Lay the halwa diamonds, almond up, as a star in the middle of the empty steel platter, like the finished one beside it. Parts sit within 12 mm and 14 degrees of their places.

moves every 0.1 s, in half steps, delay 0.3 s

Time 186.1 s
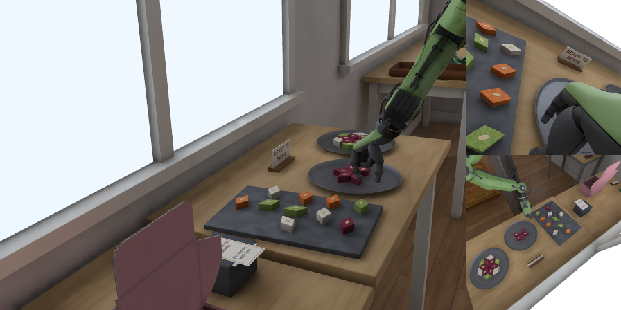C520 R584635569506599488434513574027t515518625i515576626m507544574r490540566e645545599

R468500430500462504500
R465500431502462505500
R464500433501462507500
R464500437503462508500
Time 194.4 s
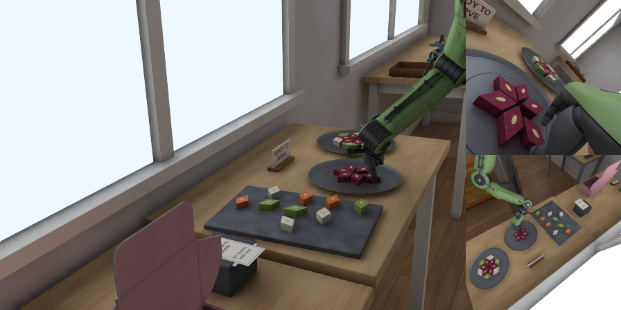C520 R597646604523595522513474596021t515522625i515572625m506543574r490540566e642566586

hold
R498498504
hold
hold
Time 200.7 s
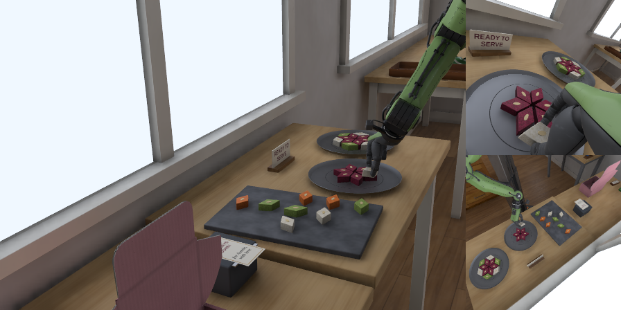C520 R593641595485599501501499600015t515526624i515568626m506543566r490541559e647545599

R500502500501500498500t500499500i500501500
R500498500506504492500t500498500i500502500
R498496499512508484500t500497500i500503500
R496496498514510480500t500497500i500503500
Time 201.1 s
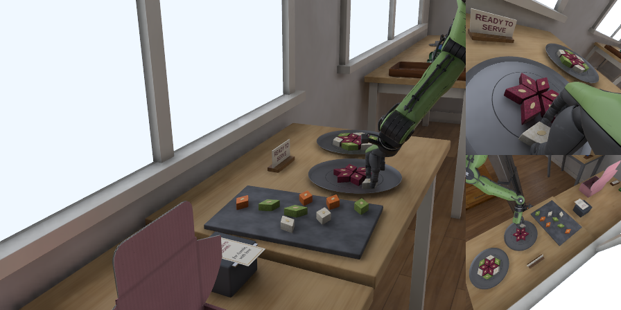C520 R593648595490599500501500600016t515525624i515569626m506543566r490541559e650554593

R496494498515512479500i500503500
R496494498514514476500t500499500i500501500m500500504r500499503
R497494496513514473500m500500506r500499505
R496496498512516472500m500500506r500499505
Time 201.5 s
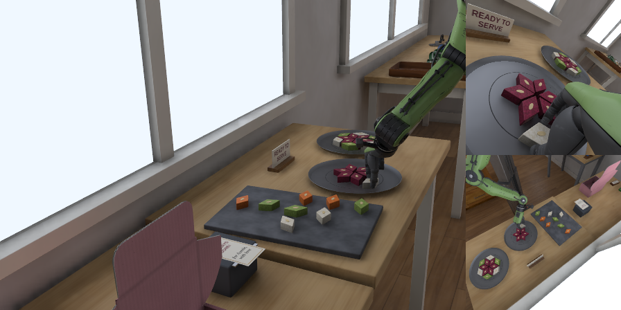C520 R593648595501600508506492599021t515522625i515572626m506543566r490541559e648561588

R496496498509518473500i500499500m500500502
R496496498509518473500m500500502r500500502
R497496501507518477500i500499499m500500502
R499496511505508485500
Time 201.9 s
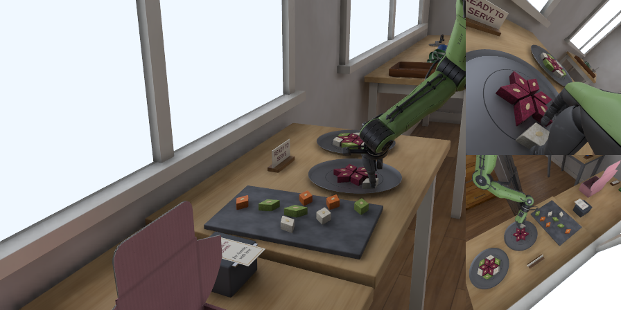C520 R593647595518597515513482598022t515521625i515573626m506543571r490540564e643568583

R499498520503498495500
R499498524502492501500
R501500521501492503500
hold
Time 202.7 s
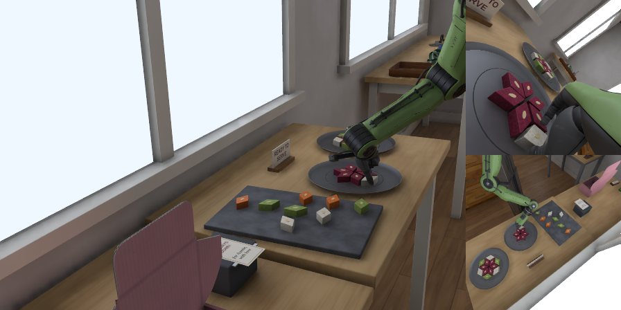C520 R593646600534592519516475595021t515521625i515572625m506543574r490540566e637572580

R478452491501482512500
R454460488495472511500t500497500
R433470478488468510500
R419478466485468508500
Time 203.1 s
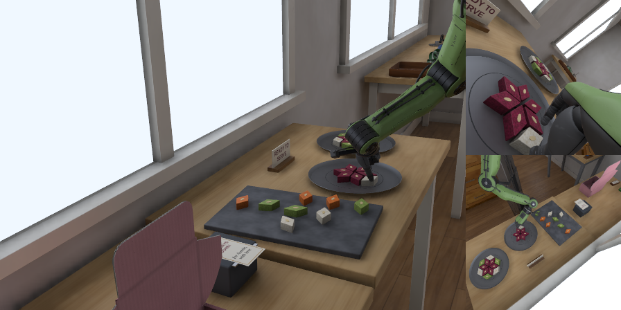C520 R593642599530593522515473595022t515521625i515573625m506543574r490540566e638570583

R409488455482472505500
R408496447480474504500
R407500445480474504500
R406500446480472504500
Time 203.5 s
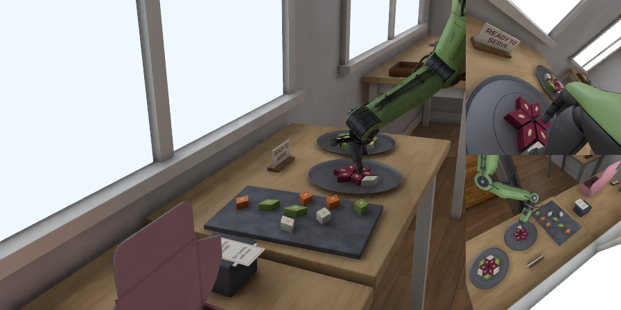C520 R580635595519596520496480598027t515518625i515576625m506543574r490540566e636566587

R407500449482470505500
R410500453484468510500
R410500455485466513500
R412500456487464513500
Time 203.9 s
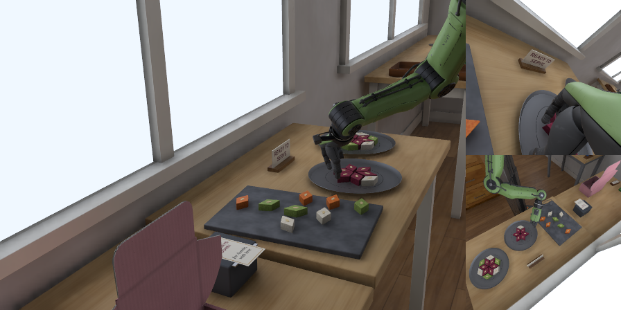C520 R561634583514598510478494597027t515518625i515576625m506543574r490540566e627572581

R412498456488464514500
R414500457490466515500
R416502458490466515500
R420506458492466516500
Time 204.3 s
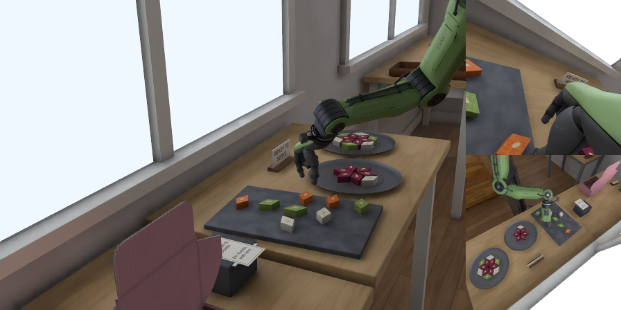C520 R542634574506600502455501589027t515518625i515576625m506543574r490540566e620576575

R433508464495470515500
R447510471496476512500
R470506483
hold
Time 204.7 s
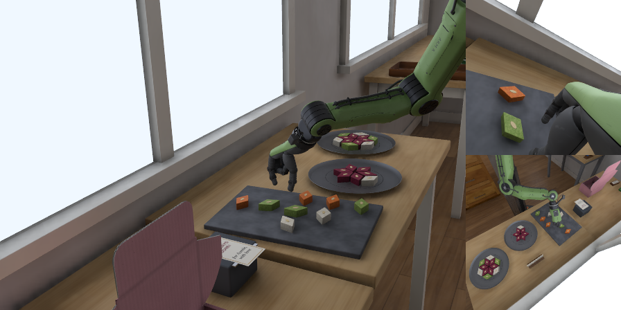C520 R522635563495600495432500573027t515518625i515576625m506543574r490540566e613580568

R500500500499500502500
hold
hold
R502524501497500501500
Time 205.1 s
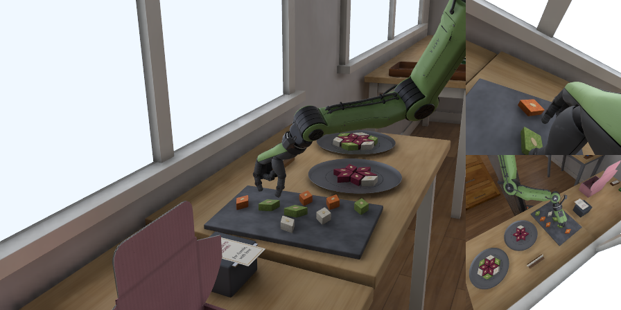C520 R517636560492599493427499568027t515518625i515576625m506543574r490540566e611581566

R501546503495500502500t500506500i500496500
R502548501494500504500t500507500
R500532500494500504500i500496500
R502518501496500503500t500505500i500496500
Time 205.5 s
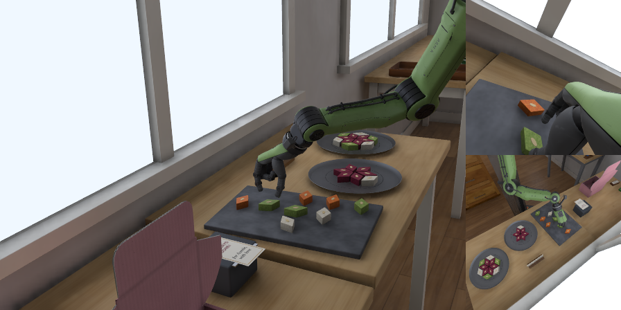C520 R517640560491599492426499568027t515518625i515576625m506543574r490540566e612581565

Rt500505500i500496500
Ri500496500
Rt500502499i500499500
Rt500506498i500495499m500500498r500500498
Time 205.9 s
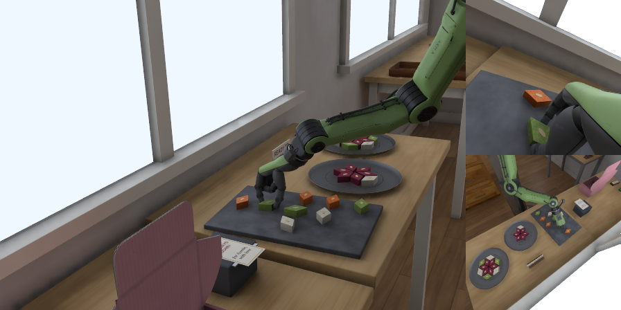C520 R517646561489599488426500568017t515525625i515571625m506543574r490540566e612582564

Rm500500497r500500497
R500496500i500494499m500500497
R500476500504498500500m500500497r500500497
R504454506509496500500t501505499i501494499m500500497r500500497
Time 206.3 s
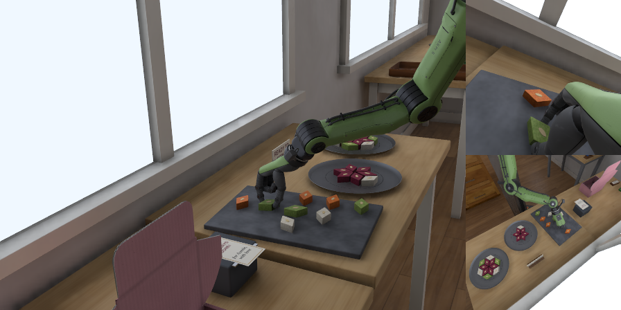C520 R517646561489599488426500568015t515527624i515570625m506543573r490540565e612582564

R518448531516488504500m500500497
R536456558520478510500
R550472574519470512500m500501498r500501499
R558486576516466508500
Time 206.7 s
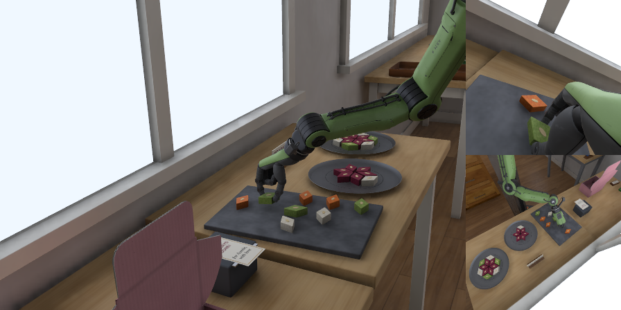C520 R517639562489599492425497566015t515527624i515570625m506543569r490540561e613581566

R565498572513462504500
R564500565509460500500
R561500562503460495500
R556500557500462491500
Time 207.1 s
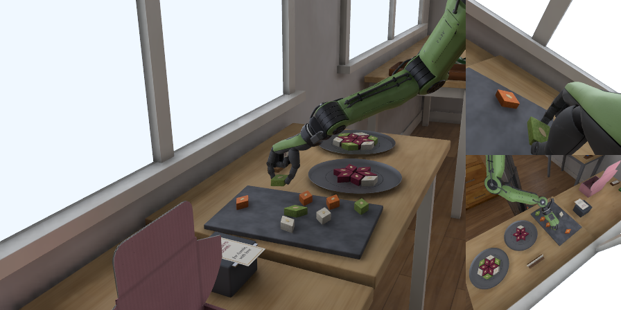C520 R528634577483599502413484547015t515527624i515570625m506544567r490541560e623569584

R552500553497462487500
R549500549495462484500
R547498548493464483500
R547498550490466484500
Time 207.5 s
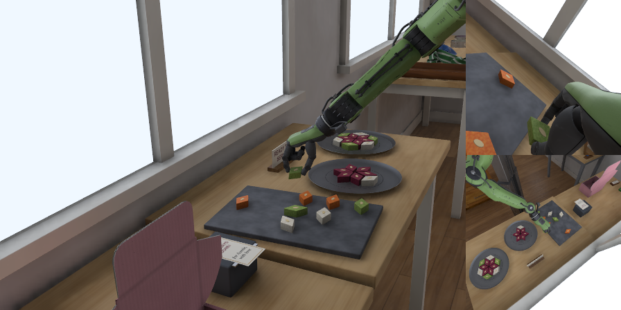C520 R540635590487599500403487520015t515527624i515570625m506544567r490541560e626547600

R550500552489468486500
R557500551487468489500
R568500552487470494500
R580498551486472497500
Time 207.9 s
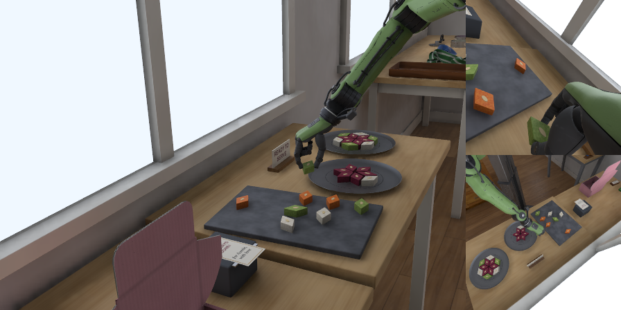C520 R550635600499600493400498495015t515527624i515570625m506544567r490541560e620531606

R592500548487474500500
R601498544488474505500
R609500536490476506500
R614500528492478507500
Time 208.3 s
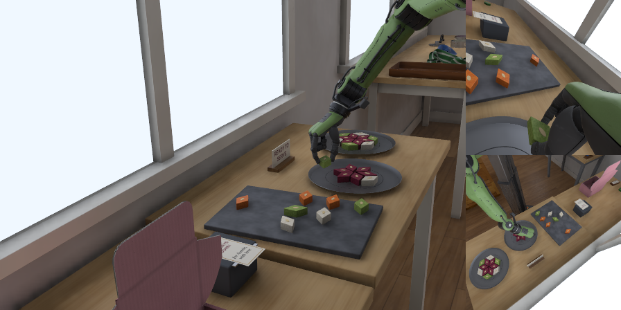C520 R564635611505599484403501474015t515527624i515570625m506544567r490541560e621529606

R613506511496480504500
R608514498500482500500
R593518488504486497500
R572520485506490496500
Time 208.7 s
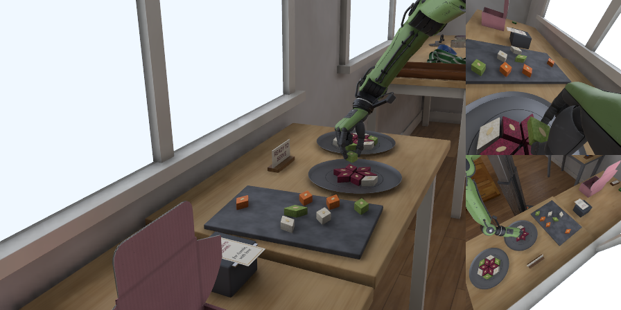C520 R587635618504598478409494459015t515527624i515570625m506544567r490541560e630533606

R539514488
R513504496
R500498500501500498500t499505499r500501499
hold
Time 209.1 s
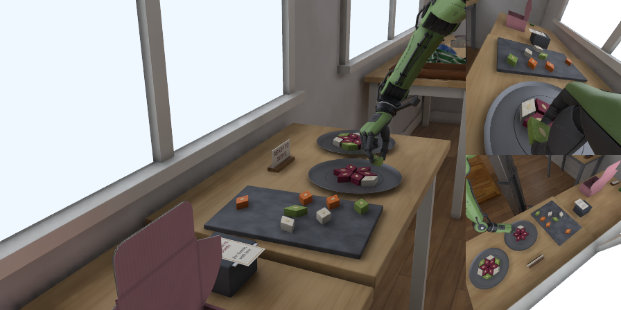C520 R605639616507598482413497451015t515527624i515570625m506544567r490541560e639534605

R499504497503500499500
R502526496513500504500
R503546495523500507500
R501546494522500509500
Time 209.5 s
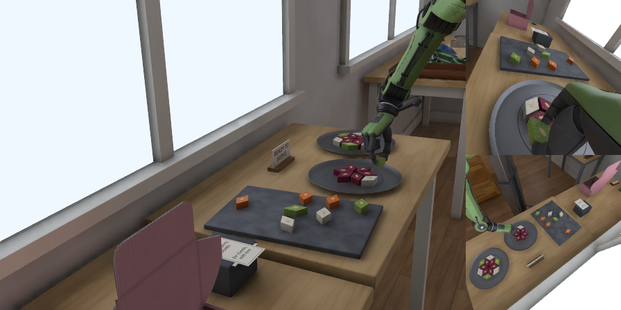C520 R605639616507598482413498450015t514527624i515570625m506544567r490542559e639534605

R500530496515500505500t501504499i501495499
R501514498t500501500i500498500
R500504500501500503500t500499500i500501500
R501496503491500513500t500498500i500503500
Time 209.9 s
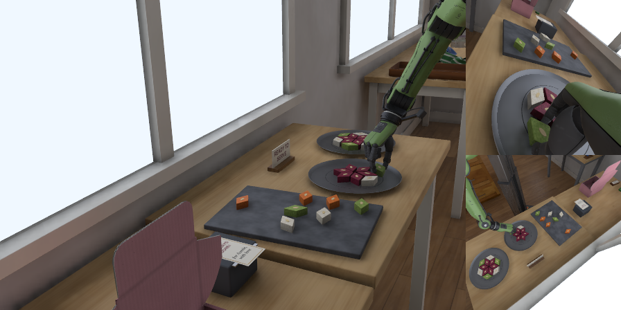C520 R605647616503600495413500450015t514527624i515570625m506544567r490542559e643537603

R503490504483498525500
R507488504480500530500
R504488500483500530500t500498500i500499500m500500502r500499502
R492492494488500519500t501498500m500499505r500499504
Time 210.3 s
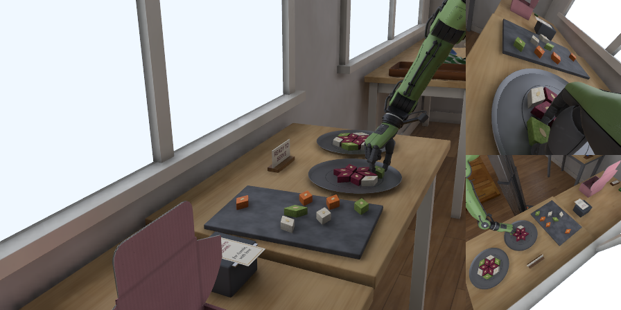C520 R605648616496600493413493450018t514525624i515572625m506544567r490542559e644540602

R479496488494500508500t501498500m500500505r500499505
R476498486m500500504r500499504
R479500488498498499500m500500502
hold
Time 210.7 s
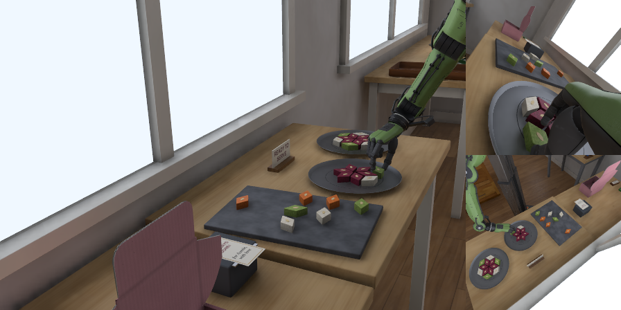C520 R604646615480596483416474452020t514523624i515572625m506544570r490541561e646549597

R496500498
hold
R500500500500500500500m500500501r500500501
R500496500
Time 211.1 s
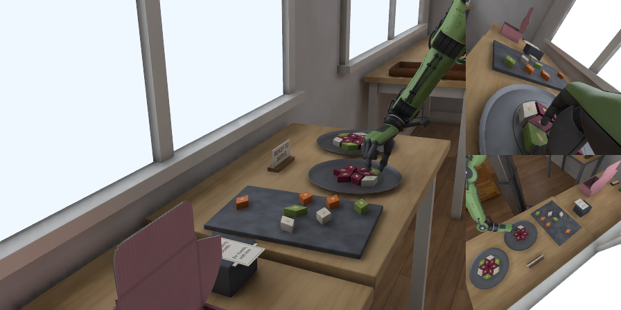C520 R601645613480596481417473452020t515522624i516572625m506544573r490540564e645549597

R499476502493496496500
R491456504486494493500t500495500i499504500m500500501r500500501
R456450503485494490500
R419458493488496492500
R395472477494500495500
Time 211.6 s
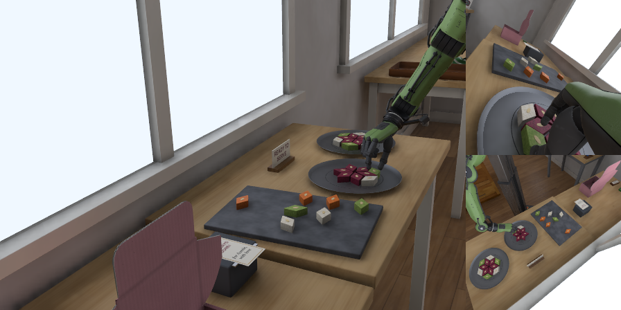C520 R601642613482596478417473451020t515522624i515572625m506543573r490540565e644548598

R392486462498504495500
R395494450501506494500
R399498443504508493500
R403500434508512493500
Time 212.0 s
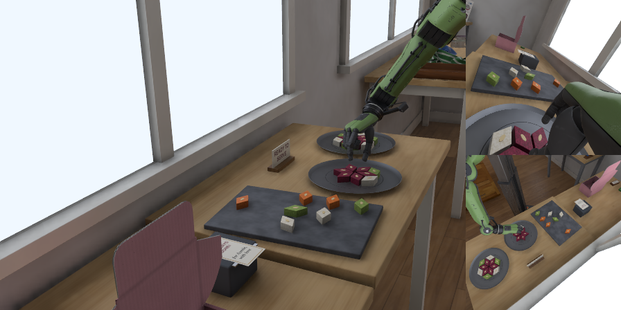C520 R584635610488595471416474452027t515518624i515575625m506543574r490540566e636541602

R410500429510514494500
R423500426511516496500
R432500426512518499500
R444500429513520502500
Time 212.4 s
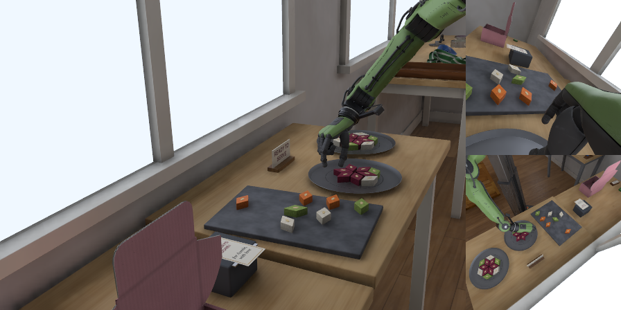C520 R564635598491596475412481456027t515518624i515576625m506543574r490540566e628537604

R452500434513522504500
R461500436513526504500
R465500436514528507500
R464500433513530509500
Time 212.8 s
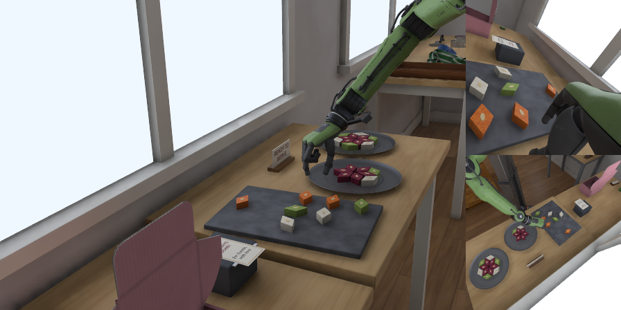C520 R551635583489598484407484467027t515518624i515576625m506543574r490540566e625536605

R461502429511532510500
R458502428508532506500
R453502423506532501500
R451502420504530496500
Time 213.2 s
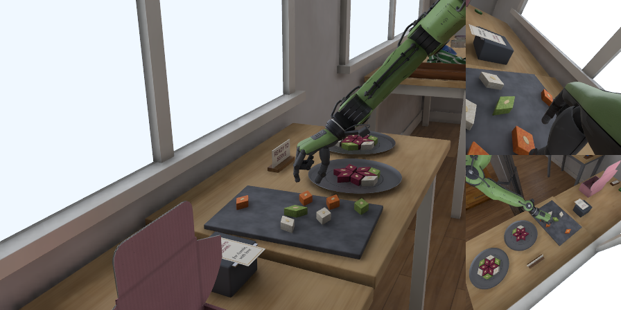C520 R542634568481598498403480488027t515518624i515576625m506543574r490540566e631552597

R451500415500526491500
R453500410496524485500
R457502407493522479500
R469508413491516478500
